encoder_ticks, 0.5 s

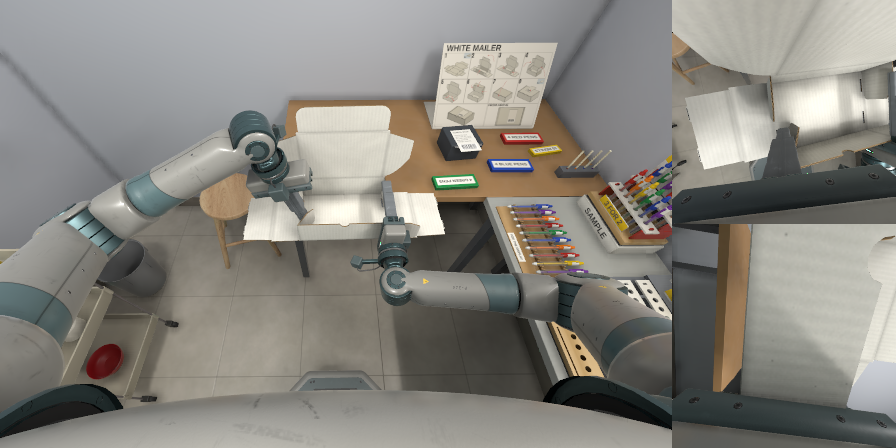R joints 35 35 -88 111 -55 -81 10, 616 -139 949, 100 -1 0, 0 0 100, 66. L joints 53 30 -60 113 64 -95 70, 546 77 962, 6 -23 -97, -1 -97 23, 0. Torso joints 825. Base. Head -1 56. Camera 128 -2 1538, 56 -1 -83, -1 -100 0
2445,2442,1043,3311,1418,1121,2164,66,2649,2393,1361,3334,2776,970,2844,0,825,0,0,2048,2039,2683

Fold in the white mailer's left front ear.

2445,2442,1044,3311,1419,1121,2166,56,2513,2610,1520,3264,3003,1195,2523,0,825,0,0,2048,2039,2683
